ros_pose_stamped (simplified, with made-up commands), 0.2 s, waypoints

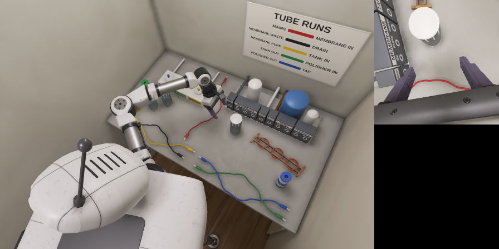R 705 -165 986, -15 -34 -93, -92 39 1, 81. Base. Camera 105 -271 1993, 43 22 -87, 20 -97 -15
pose: {position: {x: 0.7054, y: -0.1653, z: 0.9861}, orientation: {x: 0.542, y: -0.819, z: 0.102, w: 0.159}}
gripper: {position: 0.0806}
base: {forward: 0.0000, left: 0.0000, turn_left: 0.000}

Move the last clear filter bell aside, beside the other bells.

pose: {position: {x: 0.6890, y: -0.2200, z: 0.9851}, orientation: {x: 0.542, y: -0.818, z: 0.104, w: 0.160}}
